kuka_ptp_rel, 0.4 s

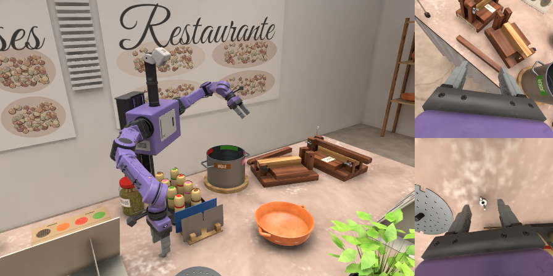R joints 111 70 51 41 79 100 59, 456 -714 54, 0 0 -100, -84 54 0, 60. L joints 124 64 79 121 54 84 29, 544 209 268, 70 -10 -71, -14 -99 0, 70. Torso joints 633. Base. Camera 889 -1373 752, -33 87 -37, 94 34 -3

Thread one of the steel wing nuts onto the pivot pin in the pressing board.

R: PTP_REL {A1 -4.63, A2 -1.07, A3 1.12, A4 -1.61, A5 3.60, A6 -3.24, A7 -0.22}
